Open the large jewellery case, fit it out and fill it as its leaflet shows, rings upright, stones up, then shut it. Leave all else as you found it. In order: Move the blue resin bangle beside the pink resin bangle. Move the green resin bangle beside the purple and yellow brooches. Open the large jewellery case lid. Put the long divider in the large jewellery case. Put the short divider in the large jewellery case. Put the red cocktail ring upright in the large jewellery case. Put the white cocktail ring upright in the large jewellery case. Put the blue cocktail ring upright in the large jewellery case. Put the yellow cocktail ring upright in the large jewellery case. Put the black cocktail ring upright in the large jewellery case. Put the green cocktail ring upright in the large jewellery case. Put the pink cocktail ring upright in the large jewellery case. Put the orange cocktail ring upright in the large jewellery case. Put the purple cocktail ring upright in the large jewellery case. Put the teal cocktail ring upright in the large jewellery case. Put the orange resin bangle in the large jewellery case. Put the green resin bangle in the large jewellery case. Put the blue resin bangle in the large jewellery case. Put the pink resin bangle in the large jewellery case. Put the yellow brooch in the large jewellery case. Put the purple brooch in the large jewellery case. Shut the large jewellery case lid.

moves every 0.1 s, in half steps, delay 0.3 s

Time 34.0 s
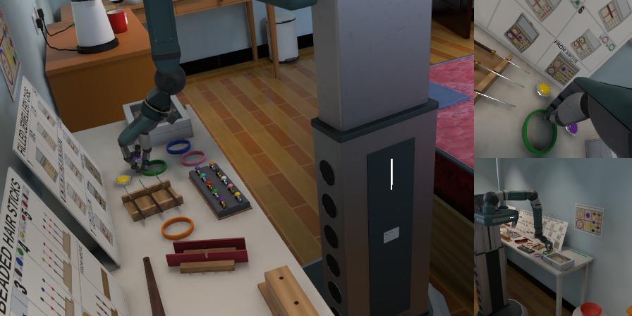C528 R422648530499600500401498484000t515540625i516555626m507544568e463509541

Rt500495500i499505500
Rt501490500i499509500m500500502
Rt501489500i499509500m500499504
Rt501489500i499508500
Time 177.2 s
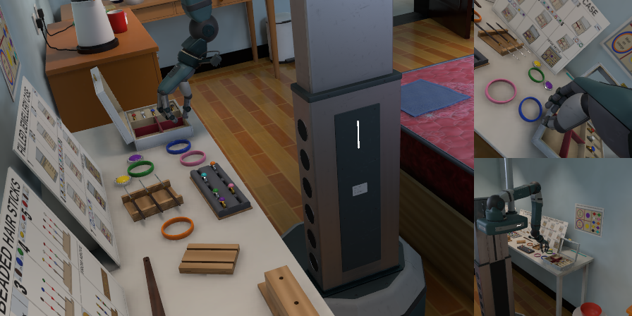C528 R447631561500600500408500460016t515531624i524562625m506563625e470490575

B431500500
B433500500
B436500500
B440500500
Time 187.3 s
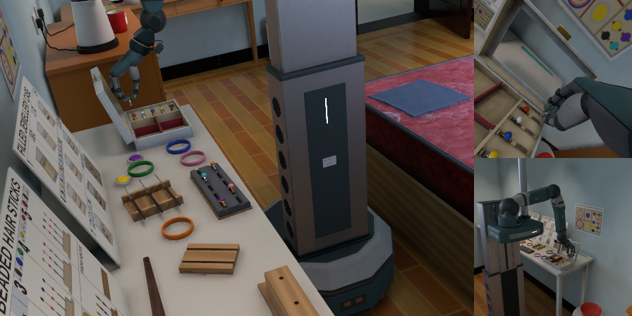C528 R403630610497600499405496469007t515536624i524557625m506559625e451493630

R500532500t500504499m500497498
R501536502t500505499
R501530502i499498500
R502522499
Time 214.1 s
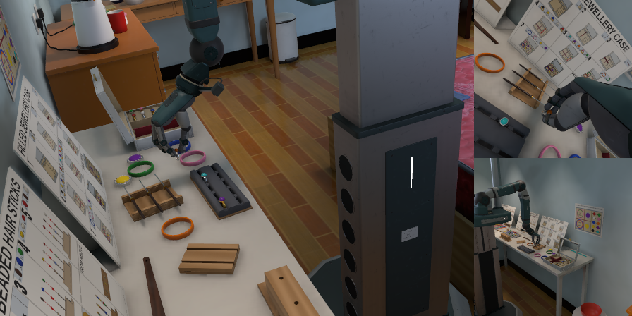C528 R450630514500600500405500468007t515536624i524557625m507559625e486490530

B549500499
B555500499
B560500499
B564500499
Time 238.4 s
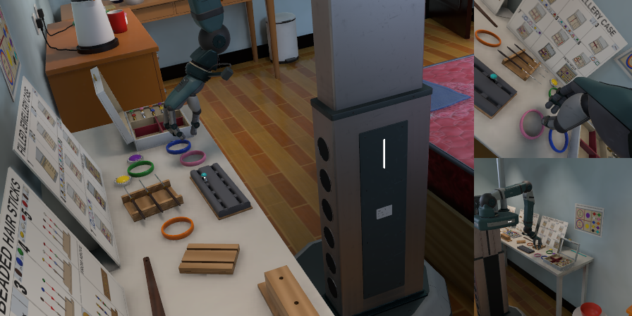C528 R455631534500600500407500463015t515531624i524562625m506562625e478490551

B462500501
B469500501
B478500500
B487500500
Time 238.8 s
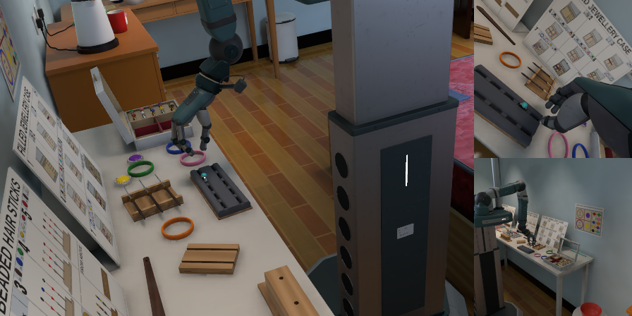C528 R462631513500600500407500462015t515531624i524562625m506562625e486490529

hold
hold
hold
hold
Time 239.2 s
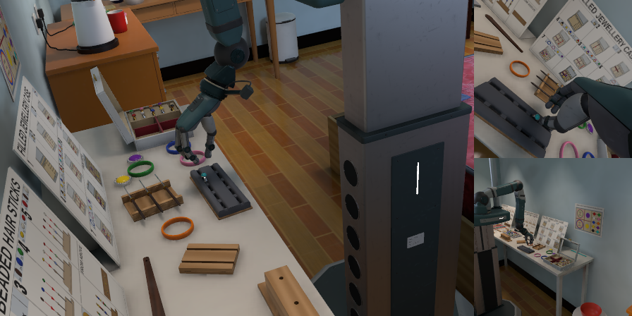C528 R465631504500600500407500462015t515531624i524562625m506562625e489490519

hold
R501518497
R502536495500498500500
R502542493
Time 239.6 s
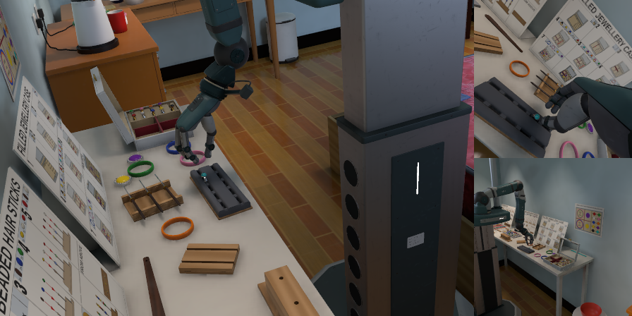C528 R465631505500600500407500462015t515531624i524562625m506562625e489490519

R500540496
R501532497
R500522500
R500512500
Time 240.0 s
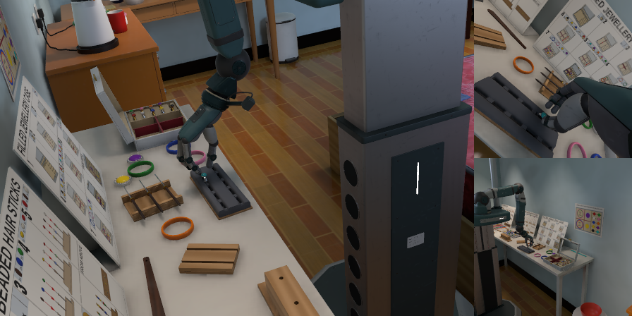C528 R465639504500600500408501461015t515531624i524562625m506562625e488496518

hold
hold
hold
hold
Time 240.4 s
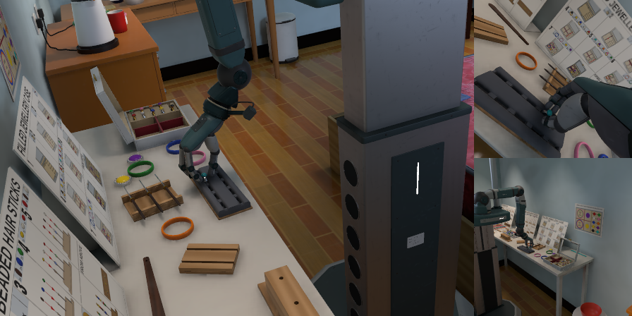C528 R465643504500600500408500461015t515531624i524562625m506562625e488502517

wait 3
Rt500505500i500496500m501496500
hold
Rt500503500i500498500m500498500
Rt500503499i500499500m500499500
hold
Ri500499500
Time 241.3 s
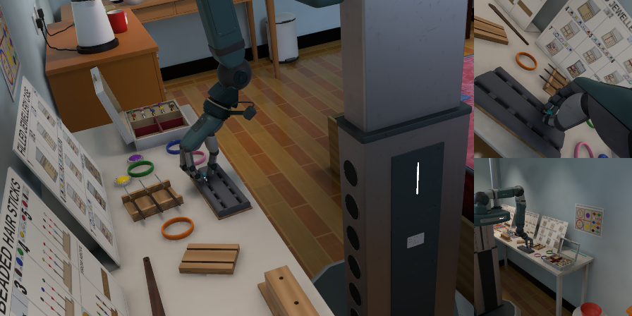C528 R465643504500600500408500461009t515535625i524559625m507559625e488502517

hold
hold
R500490500
R500478500m500498499
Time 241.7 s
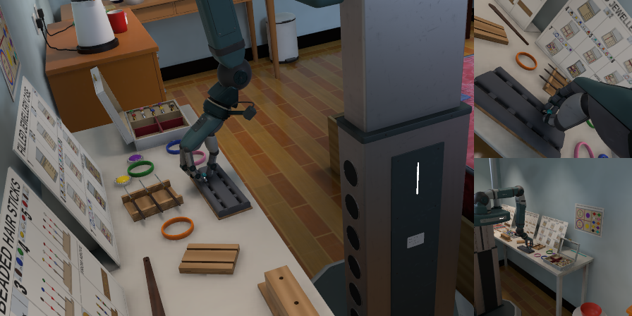C528 R465643504500600500408500461008t515536624i524559625m507559625e488502517

R502466499
R502458499
R500460500
R500466500
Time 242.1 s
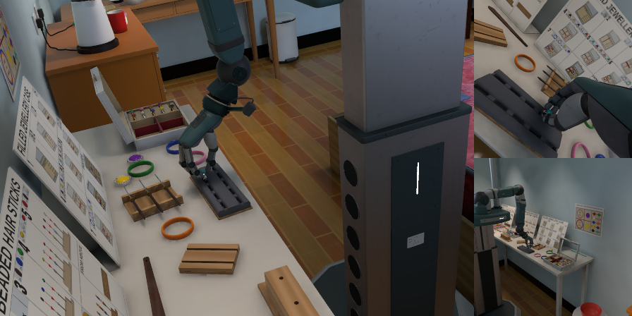C528 R465640504500600500408500461008t515536624i524559625m507559625e488500517

R500480500
hold
hold
hold
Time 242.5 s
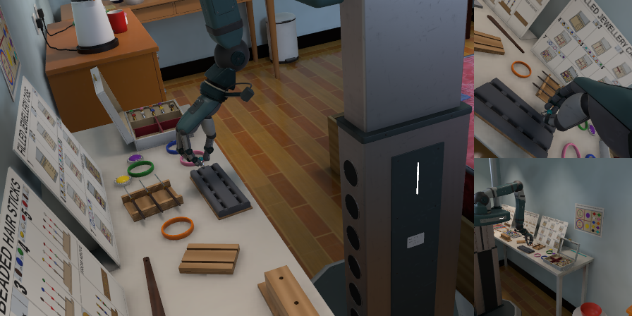C528 R465632504500600500408500461008t515536624i524559625m507558625e489491518

R501496514501504497500
R503494529503506492500
R504494533503506490500
R505494528503506492500
R502496516
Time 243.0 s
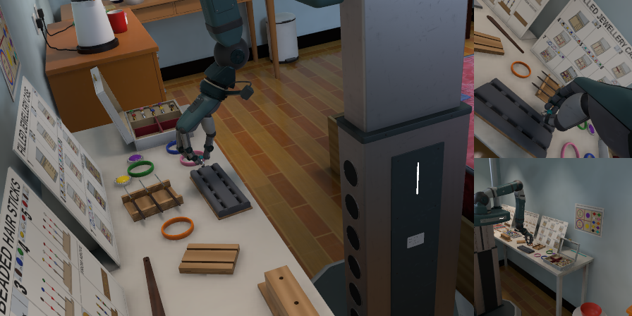C528 R465631505501600500407501462008t515536624i524559625m507558625e489490519

hold
hold
hold
B502500500
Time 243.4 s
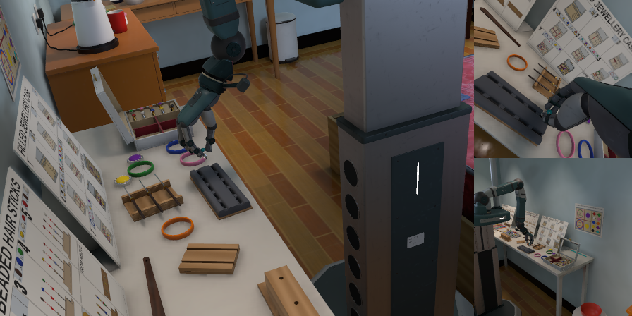C528 R466630510506600502406507466008t515536624i524559625m507558625e489487522

B508500500
B517500500
B527500500
B535500499
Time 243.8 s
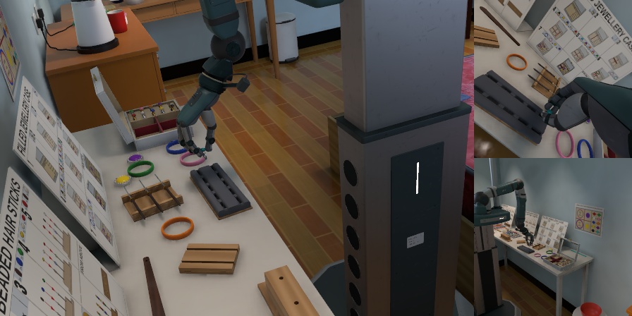C528 R466630511506600503406507466008t515536624i524559625m507558625e489487523

B543500499
B550500499
B555500499
B561500499
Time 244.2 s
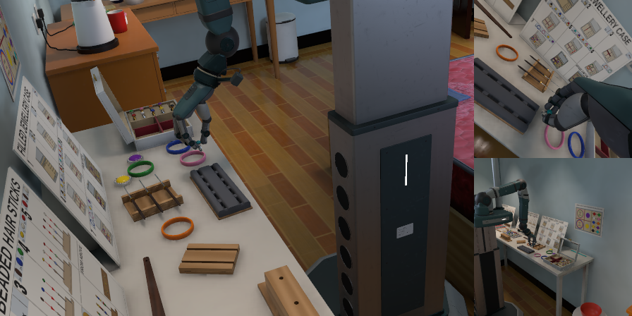C528 R461630523506600503406507466008t515536624i524559625m507558625e485487533

B565500499
B568500499
B569500499
B570500499
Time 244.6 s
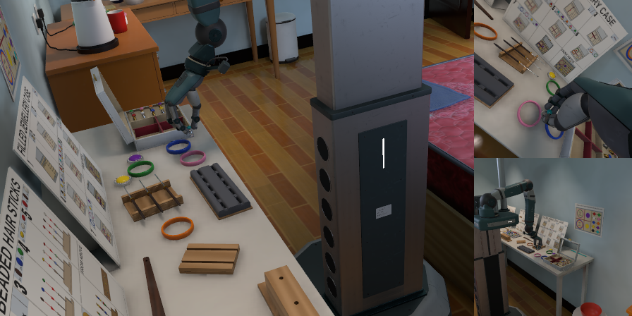C528 R453630546506600503406507466008t515536624i524559625m507558625e477487555

B568500498
B567500498
B564500499
B559500499
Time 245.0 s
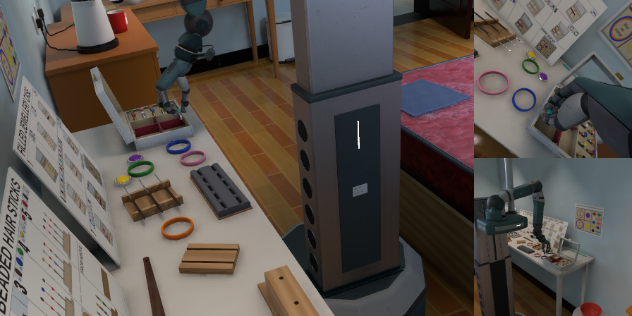C528 R444630575506600502406507467008t515536624i524559625m507558625e468487584

B554500499
B548500499
B540500500
B532500500
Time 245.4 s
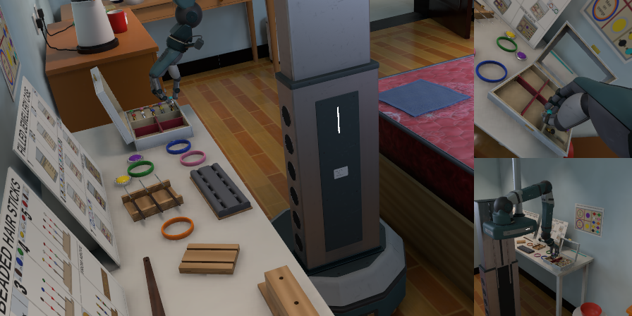C528 R435630602506600502406507467008t515536624i524559625m507558625e459487610

B524500500
B515500499
hold
hold
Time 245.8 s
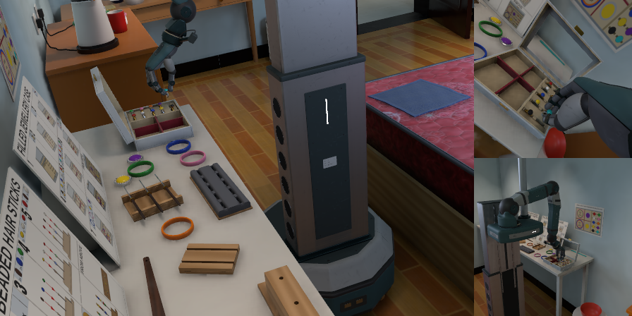C528 R430630617506600502406507467008t515536624i524559625m507558625e453487628

hold
hold
hold
hold
